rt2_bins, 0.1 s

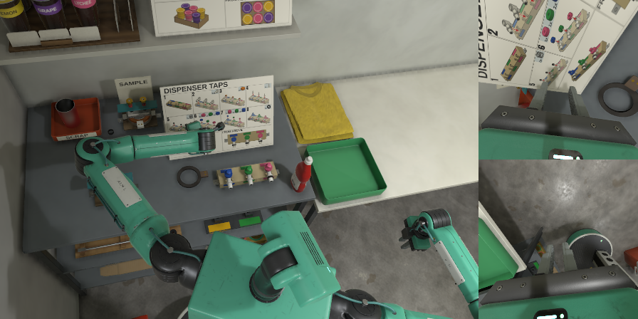R 451 -478 167, -1 1 -100, -95 -30 0, 17. L 624 401 187, 50 46 -73, -53 -50 -68, 40. Base. Camera -205 86 1453, 53 6 -85, 28 -96 10

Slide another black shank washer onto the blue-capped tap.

0 128 128 128 128 128 128 216 129 141 127 120 123 138 162 128 128 128
